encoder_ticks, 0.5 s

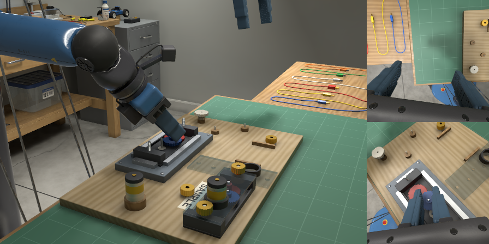R joints 19 -18 105 34 -65 118, 421 -210 64, 52 36 -77, 57 -82 0, 19. L joints -10 24 95 4 -107 155, 592 110 230, 19 -11 -98, -59 -80 -3, 94. Torso joints 831. Base. Camera 501 -938 370, -8 93 -37, 100 8 0
2261,1840,3247,2438,1304,3389,19,1935,2319,3127,2096,832,3811,94,831,0,0,2048

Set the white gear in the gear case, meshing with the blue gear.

2262,1833,3308,2426,1259,3421,19,1935,2319,3127,2096,832,3811,94,831,0,0,2048
